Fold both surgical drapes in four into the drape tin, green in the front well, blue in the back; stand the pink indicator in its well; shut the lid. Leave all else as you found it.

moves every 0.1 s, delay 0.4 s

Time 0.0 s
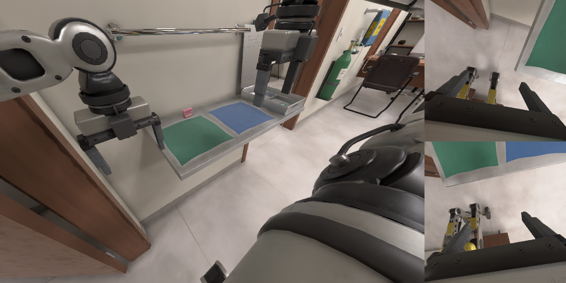C539 R536534334500600500577500564110e598499301 L455560309500600500577500564110e411516254 E460539

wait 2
R501501501500501501500
R502503501499503502500
R502505502498506503500
R502506503498508503500
R503508504497510504500
R502510504496511506500e507518503
R501512505496512506500e507522505
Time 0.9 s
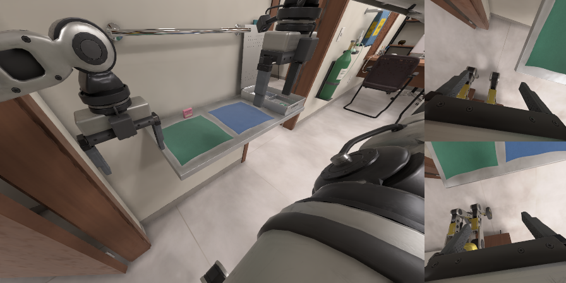C539 R537535334497600499580503560110e599501301 L455560309500600500577500564110e411516254 E460539

R499514505495513506500e505523506
R496516505493514506500e504524507
R493517505492514506500e502525509
R490517505492513505500e500525511
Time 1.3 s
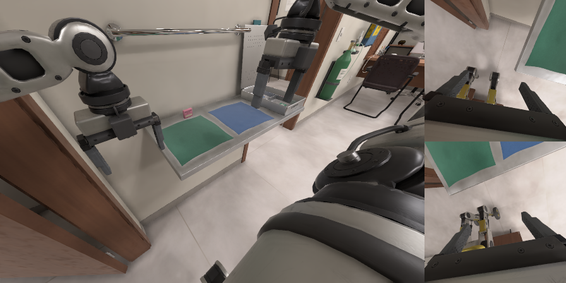C539 R538539336489599494588513546110e601508302 L455560309500600500577500564110e411516254 E460539

R487517504492513504500e496525514
R482518503492512503500e493523516
R479517503491511502500e491522518
R476515502492511501500e488518519
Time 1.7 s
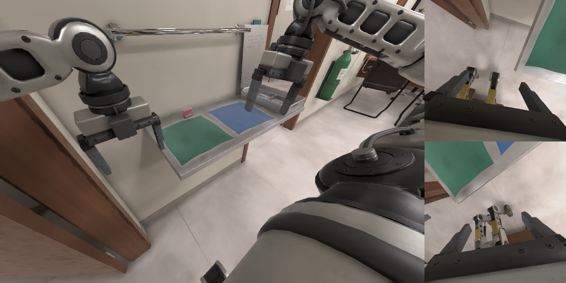C539 R535546338478597487594525524110e602519306 L455560309500600500577500564110e411516254 E460539

R474513501493510500500
R472511500493509498500e482512520
R472509499494509496500e480506521 Le501498500
R473508499496508494500e479500519 Le500499499
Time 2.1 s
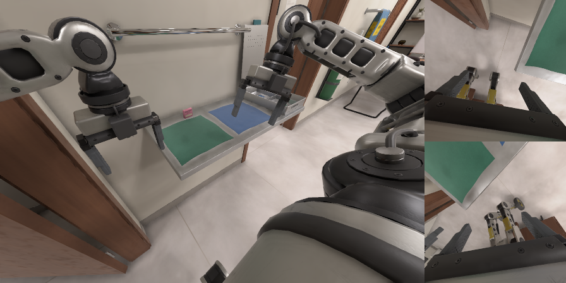C539 R526553339472594479595530504110e598528314 L455560309500600500577500564110e411516254 E460539

R473505499498508493500e478497518
R474504499499508492500e477492518 Le500500500
R478503500501508492500e479488514
R483501501502508492500e480487512
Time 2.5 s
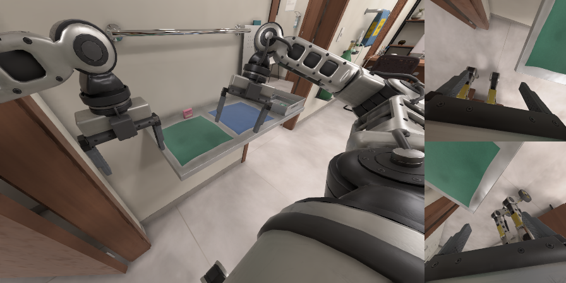C539 R515558339473593475596525489110e590531322 L455560309500600500577500564110e411515254 E460539

R486500501503508492500e483485509
R488500502504508492500e485484507
R491499503504508493500e485485506
R493498504504507494500e488486504
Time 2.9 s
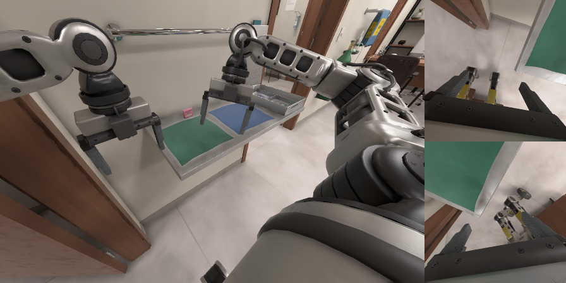C539 R505559339482596478597513477110e580527329 L455560309500600500577500564110e411515254 E460539

R495498504504506495500e491487502
R496498503504505496500e493488501
R498498503504504496500e494490501
R499499502503503497500
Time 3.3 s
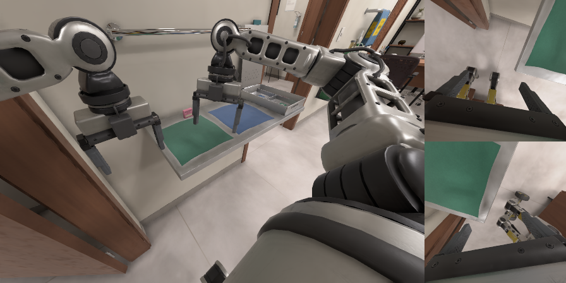C539 R501558341491598485594504467110e574520332 L455560309500600500577500564110e411515254 E460539

hold
hold
R500500500500500500500
B500500497
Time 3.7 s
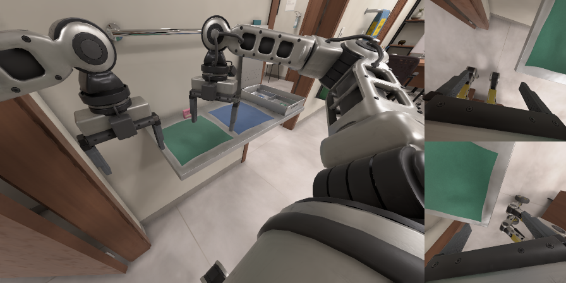C539 R500558342496599491592500461110e571516332 L455560309500600500577500564110e411515254 E460539

B500500490
B500500482
B500500474
R501500501 B500500467
L501500500 B500500460
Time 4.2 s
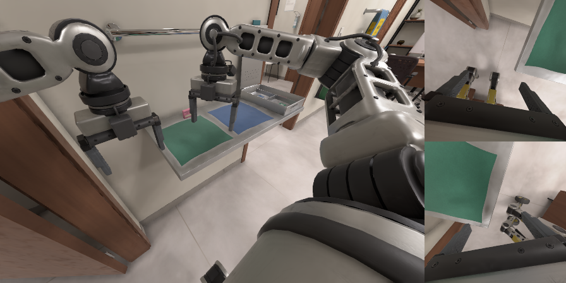C539 R500558342496600491592500460110e571516332 L455560309500600500577500564110e411515254 E460539

R501500500500501500500 B500500453
B500500447
B500500441
L500500501 B500500436
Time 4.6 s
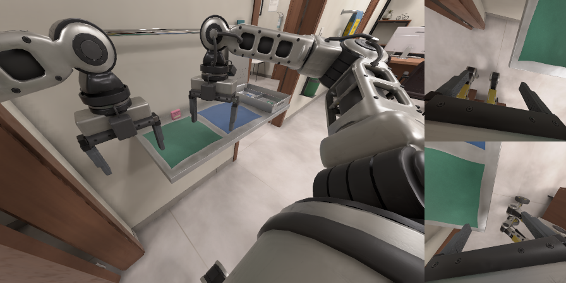C539 R500558342496600491592500460110e571516332 L456560309500600500577500564110e411515254 E460539

B500500431
R501500500 B500500427
B500500424
B500500421
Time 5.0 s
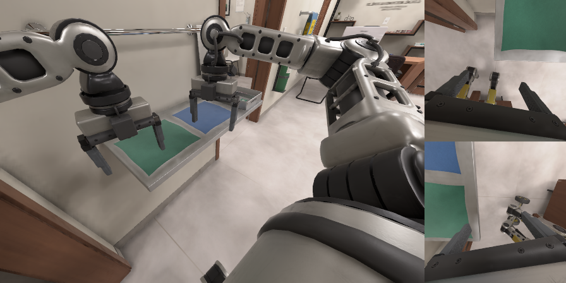C539 R500558342496600491591500460110e572516332 L456560309500600500577500564110e411515254 E460539

B500500419
L501500500 B500500418
B500500417
B500500417
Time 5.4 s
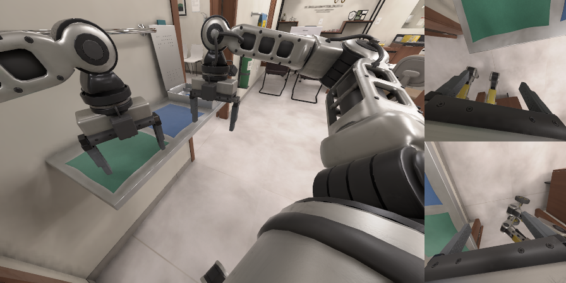C539 R500558342496599491591500460110e572516332 L456560309500600500577500564110e411515254 E460539

B500500418
B500500420
B500500422
B500500425
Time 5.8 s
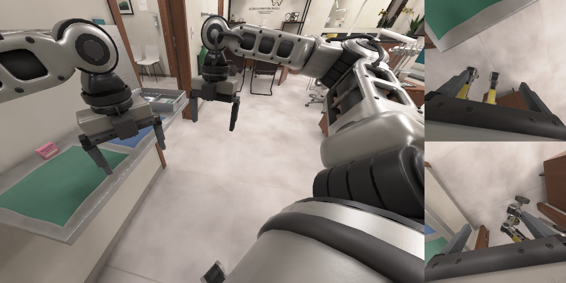C539 R500558342496599491591500460110e572516332 L456560309500600500577500564110e411515254 E460539

B500500428
B500500433
B500500438
B500500444
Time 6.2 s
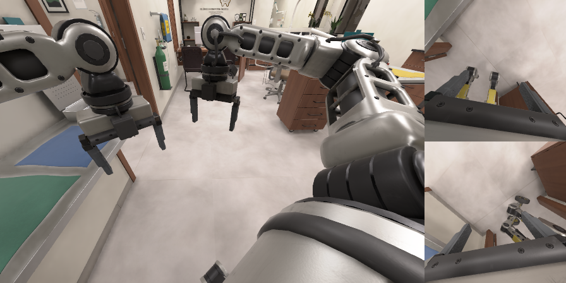C539 R500558342496599491591500460110e572516332 L456560309500600500577500564110e411515254 E460539

L499500499 B500500450
R499500500 B500500456
B500500463
B500500470
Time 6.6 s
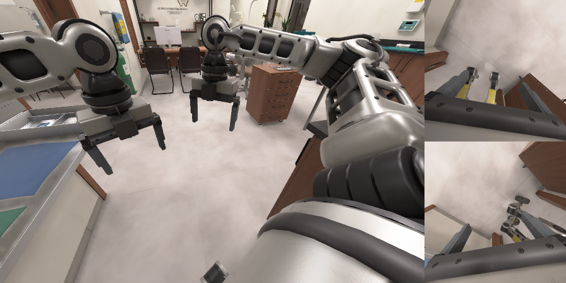C539 R500558342496599491591500460110e572516332 L456560309500600500577500564110e411515254 E460539

B500500477
B500500485
R499500500 L499500500 B500500493
B503500499
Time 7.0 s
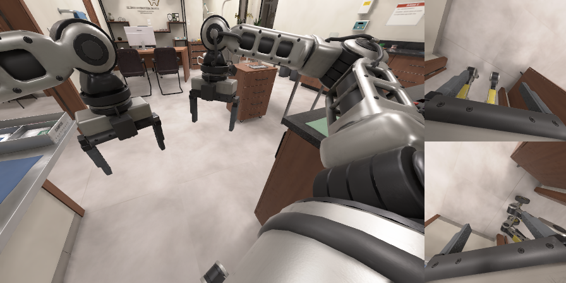C539 R500558342496599491591500460110e571516332 L456560309500600500577500564110e411515254 E460539

B509500500
B518500500
B527500500
B535500500
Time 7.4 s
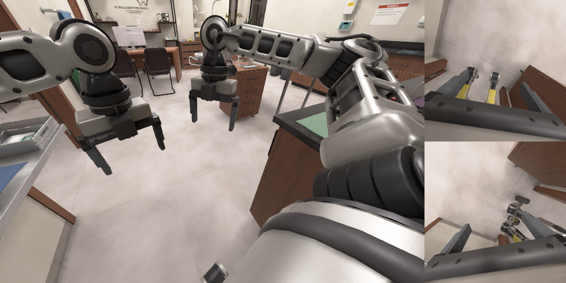C539 R500558342496600491592500460110e571516333 L455560309500600500577500564110e411515254 E460539

B541500500
B548500500
B554500500
B559500500
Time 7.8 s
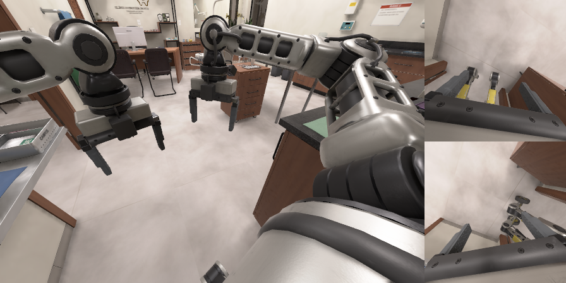C539 R500558342496600491591500460110e572516331 L455560309500600500577500564110e412515252 E460539

B563500500
B567500500
B569500500
B570500500
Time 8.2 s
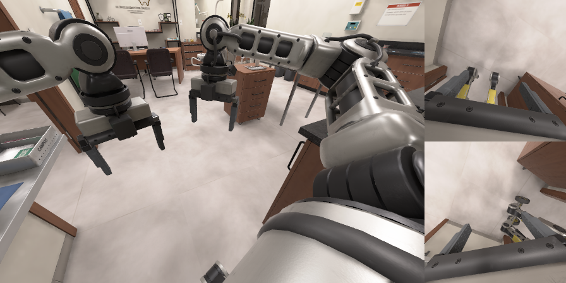C539 R500558342496600491591500460110e571516332 L455560309500600500577500564110e411515254 E460539

B570500500
B569500500
B567500500
B564500500
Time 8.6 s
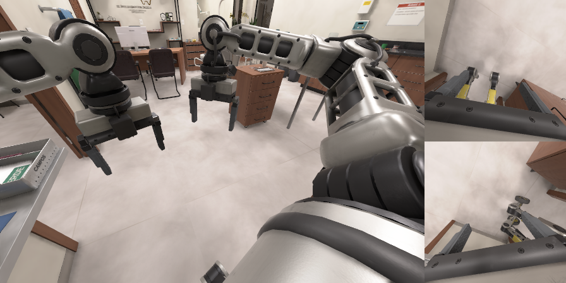C539 R500558342496600491591500460110e571516332 L455560309500600500577500564110e411515254 E460539

B561500500
B556500499
B550500499
B543500500
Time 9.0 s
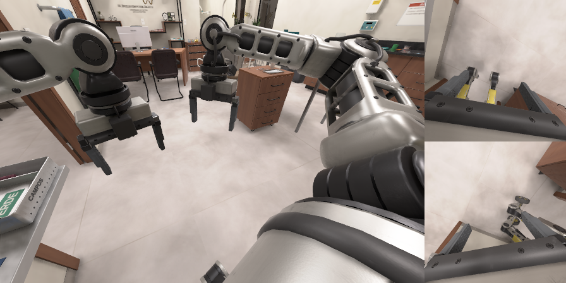C539 R500558342496599491591500460110e571516332 L455560309500600500577500564110e411515253 E460539

B536500501
B528500500
B520500500
B512500500
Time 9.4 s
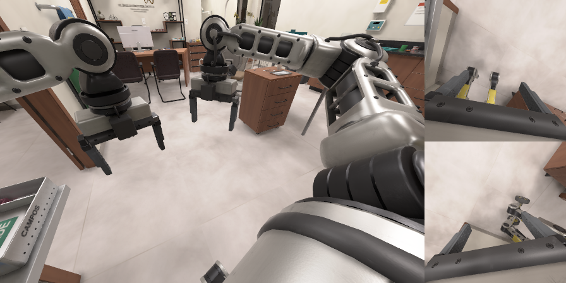C539 R500558342496599491591500460110e571516332 L455560309500600500577500564110e411515253 E460539

hold
B500500504
B499500511
B500500519
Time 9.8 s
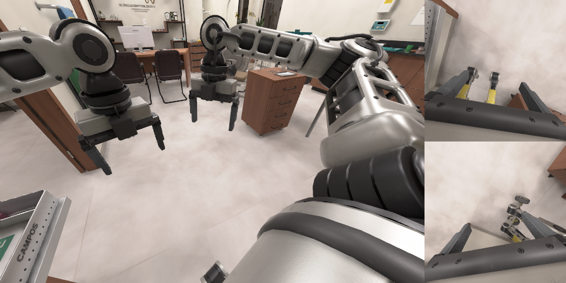C539 R500558342496599491591500460110e571516332 L455560309500600500577500564110e411515253 E460539

B500500527
R499500500500499500500 B500500533
L499500499 B500500539
B501500546
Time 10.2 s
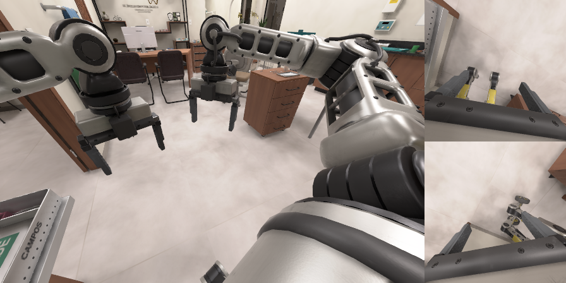C539 R500558342496599491591500460110e571516332 L455560309500600500577500564110e411515254 E460539

R499500500 B501500552
B500500557
B500500562
B500500567
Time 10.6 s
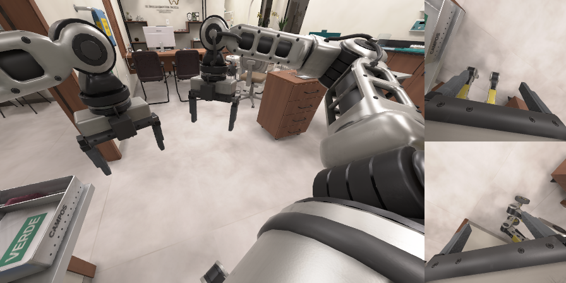C539 R499558342496599491592500460110e571516332 L455560309500600500577500564110e410515253 E460539

B500500572
B500500575
B500500578
B500500580
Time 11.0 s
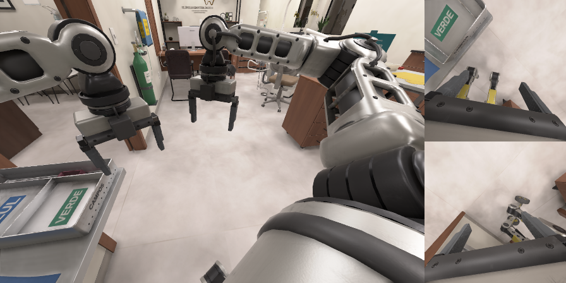C539 R499558342496599491592500460110e571516333 L455560309500600500577500564110e410516253 E460539

B500500582
B500500583
B500500584
R499500500 B500500584
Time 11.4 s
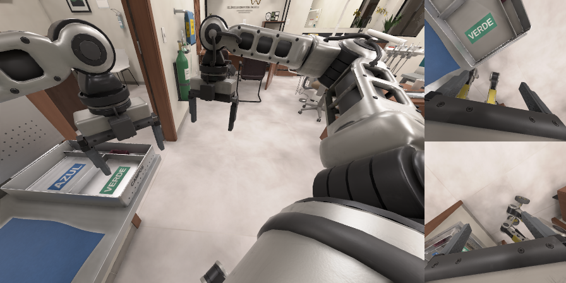C539 R499558342496599491592500460110e571516333 L455560309500600500577500564110e410516253 E460539

B500500583
B500500581
B500500580
B500500577
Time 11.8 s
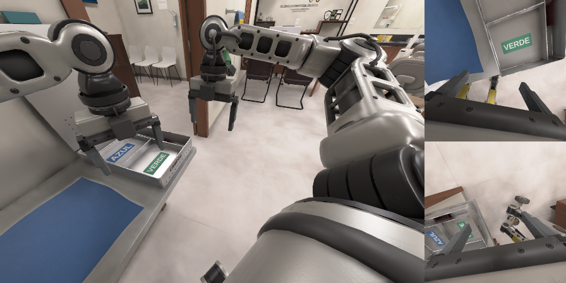C539 R499558342496599491592500460110e571516333 L455560309500600500577500564110e410516253 E460539

B500500574
B500500570
R501500500 B500500566
B500500561
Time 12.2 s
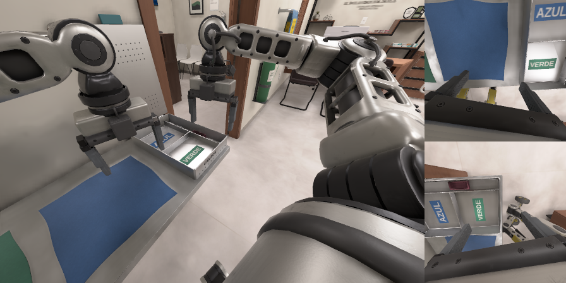C539 R499558342496599491592500460110e571516333 L455560309500600500577500564110e410516253 E460539

B500500556
B500500551
B500500545
B500500538
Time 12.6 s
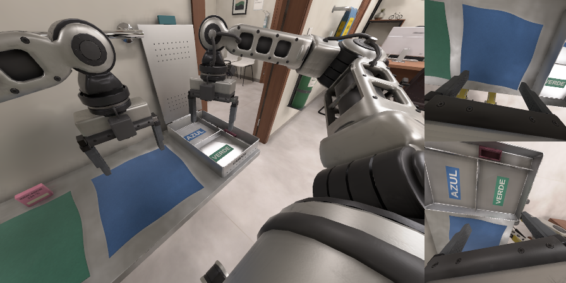C539 R499558342496599491592500460110e571516333 L455560309500600500577500564110e410516253 E460539

R501500500 B500500531
B500500524
B500500517
R501500500 L501500501 B500500510
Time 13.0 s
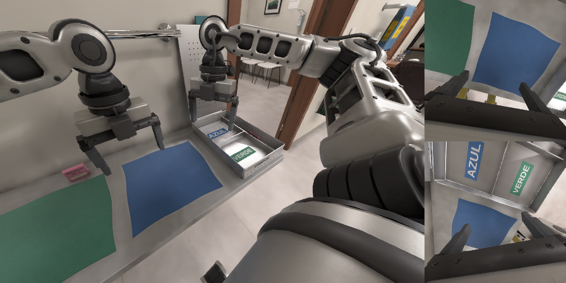C539 R499558342496600491592500460110e571516333 L455560309500600500577500564110e410516253 E460539

hold
hold
hold
hold
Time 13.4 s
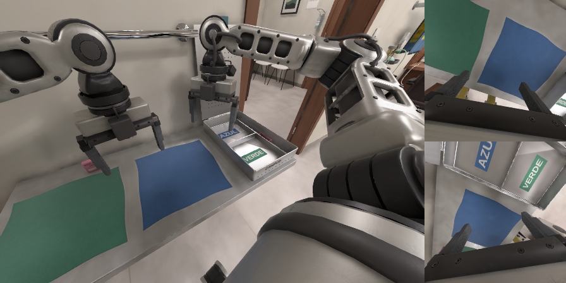C539 R499558342496600491592500460110e571516333 L455560309500600500577500564110e411516254 E460539

E504500
E524500
E554500
E586499
E604499
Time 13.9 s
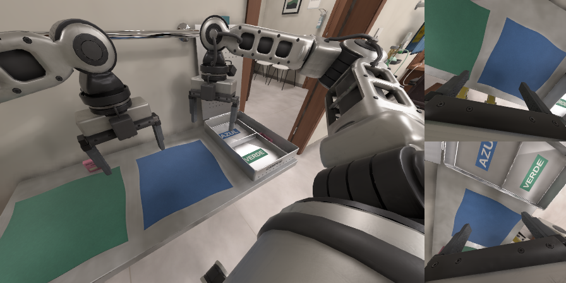C539 R500558342496600491592500460110e572516332 L456560309500600500577500564110e411516254 E460539

E604499
E583500
E550500
hold
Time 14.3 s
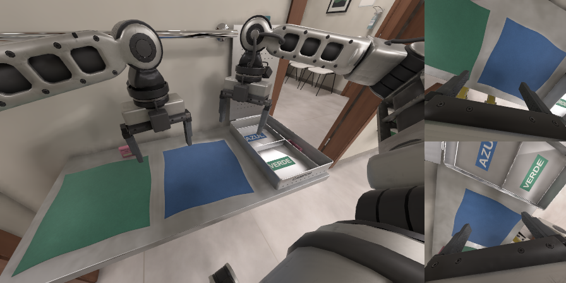C539 R533558337493599492576500435110e599516306 L481560319500600500593500538110e422516279 E478539

hold
hold
hold
hold
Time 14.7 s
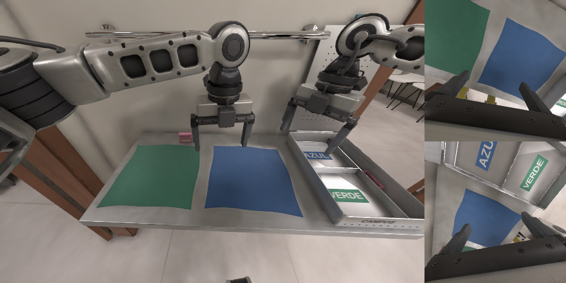C539 R562558323492599495555500416110e616516275 L507560320500600500599500511110e439516298 E494539

hold
R492502500500502500497 L492502501500505500497
R481505501500504500489 L482504503501512499489
R467508502500507500500 L468507505501521499500
R456510503500510500491 L458510506501528498491
R451512503500512501500 L453511507502531498500
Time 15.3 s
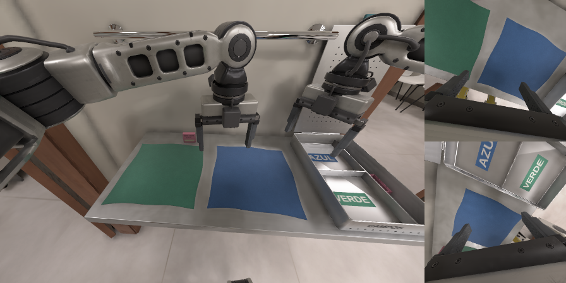C539 R562558322491599495553500415110e616516275 L507560320500600500600500509110e438516299 E494539

R450512503500512501492e473490526 L452511507502531498492
R450512502500512501500 L453511507502532499500
R450512503500512501491 L452511507501532499491
R450512503500512501500 L452511507502532499500e463509480
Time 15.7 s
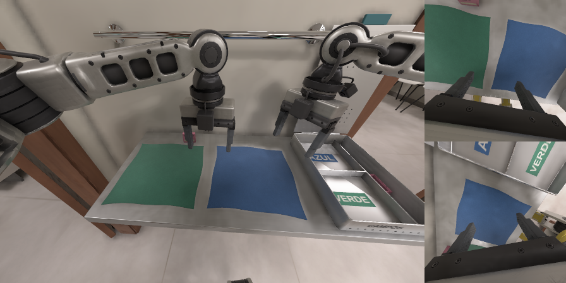C539 R547562323491599496543500410090e608513285 L493564322503600501597498475090e422521297 E494539

R450512503500511501492 L453510507502532499492e465508478
R450512503500511500500 L453510506502532499500e468509477
R451512503500512500492 L452511506501532498492e471511477
R451512503501512501500 L452511507502532498500e475510478
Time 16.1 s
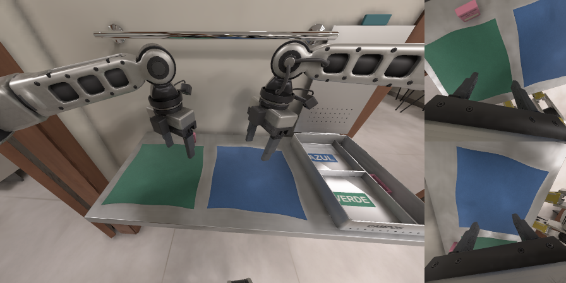C539 R525567325489599497526500403073e594510296 L472569325506600502575497433073e404526289 E494539

R451513503501511501493 L453512507502532499493e479508480
R455516503500511501500 L457515506502530499500e483507481
R462518502500510501500 L463518505502526499500
R477524501 L478523503501516500500
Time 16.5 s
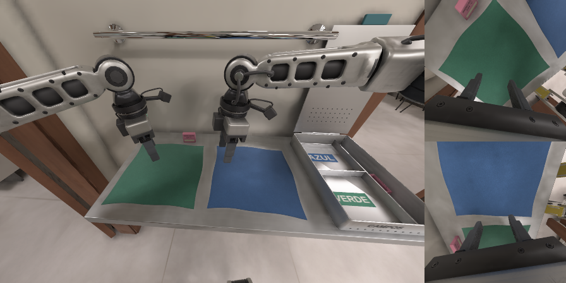C539 R506572326489599498511499401057e580510303 L454573328510600501541497409057e394530282 E494539

R491526501 L492526501
R499519501 L499519500500501500500
R500510500 L500509500
L500503500
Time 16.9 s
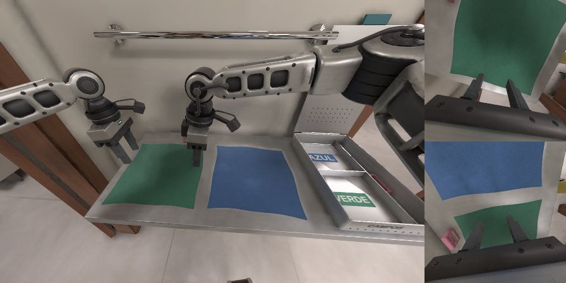C539 R485580327488599500494500400050e560513309 L434580331512599499495500400050e385534273 E494539

hold
hold
R500500500 L500500500
R501502499 L501502499
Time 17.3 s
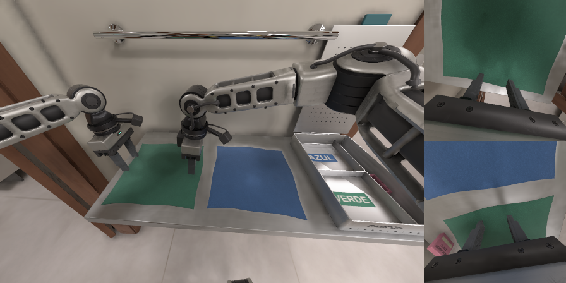C539 R484587327488599501493500400050e559516310 L433587331512599499493500400050e385537272 E494539

R502504498 L501504498
R503505498 L501505497
R503505498 L501505497
R503505498 L502505497500499500500
R503505498 L502505497
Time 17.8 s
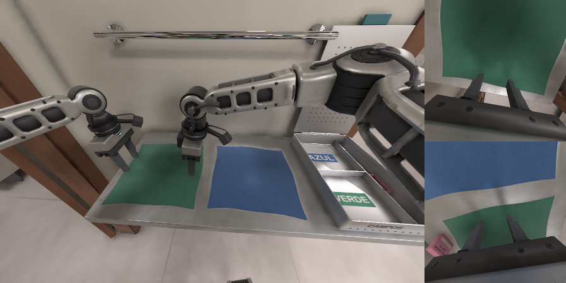C539 R484588327488599501494500400050e559517310 L433588331512599499493500400050e385537272 E494539

R502505498 L501505498
R501505499 L500505499
R500506500 L499505500
R500500500 L500500500
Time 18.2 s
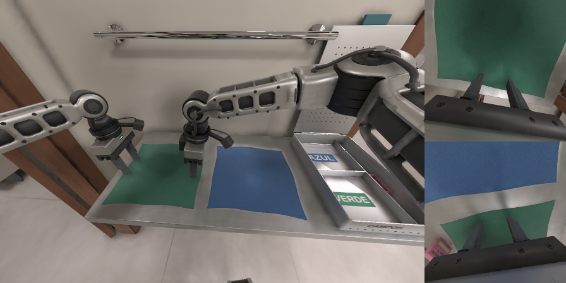C539 R486590326488599501494500400050e560517310 L433590329512599499494500400050e385538271 E494539

hold
hold
hold
hold
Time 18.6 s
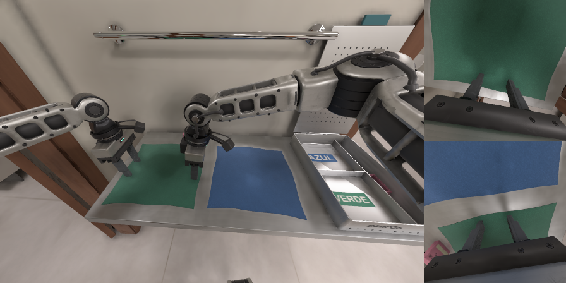C539 R486591326488599501494500400050e560518310 L433591329512599499494500400050e384538272 E494539

hold
R500502501500499500500 L499502500
R499503502500499500490 L499503501500500500490
R500503501
R501504501500500500490 L500503500500500500490
L500503500500500500490
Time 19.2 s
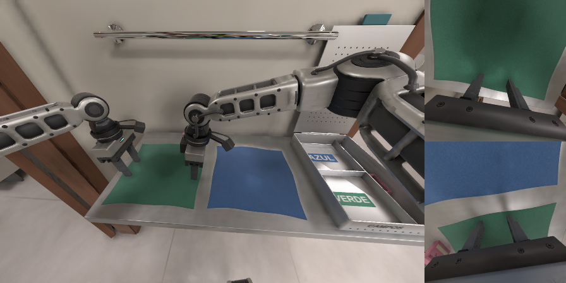C539 R486591326488599501494500400050e560518310 L434591329512599499494500400050e384538271 E494539

R500503500500500500490 L499504500500500500490
L499503500500500500490
R501504500500500500490 L500503500500500500490
L500503500499500500490
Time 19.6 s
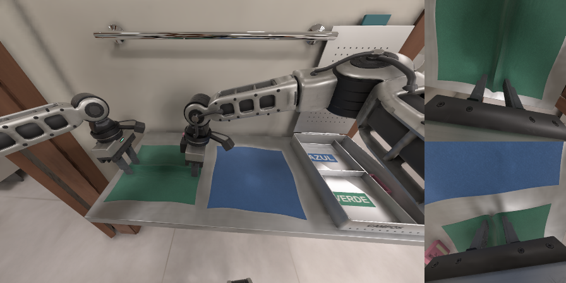C539 R486591326488599501495500400030e560518310 L434591329512599500494500400030e384538271 E494539

R500503500500500499495 L499504500499500500492
R500504500499500499495 L500503500500500500495
R501503501 L500502500
R501498502501500500500 L500497501501500500500
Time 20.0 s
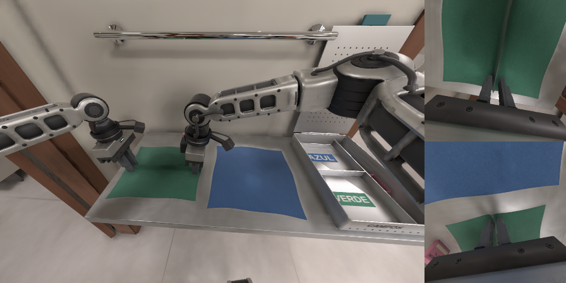C539 R486591326487599501495500400010e561518310 L434591329512599499494500400010e384538272 E494539

R501490503502500500500 L500490503502500500500
R500478505504500500500 L500478505504500500500
R500469509505500500500 L500469508505500500500
R500464516506500500500 L500464516506500500500
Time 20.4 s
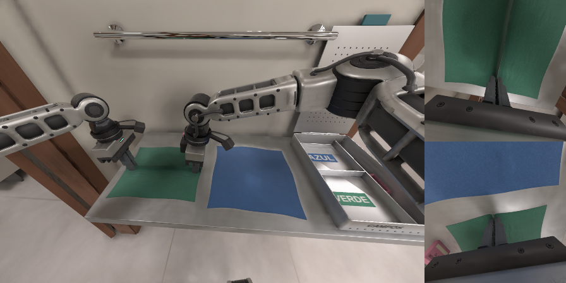C539 R486591326488599501495500400003e560518310 L434591329512599500494501400002e384538271 E494539

R501463523507500499500 L501463523506500500500
R501463529507500499500 L502464529507500500500
R501466532507500499500 L502466533507500499500
R502471529506500500500 L501471530506500499500e514485515
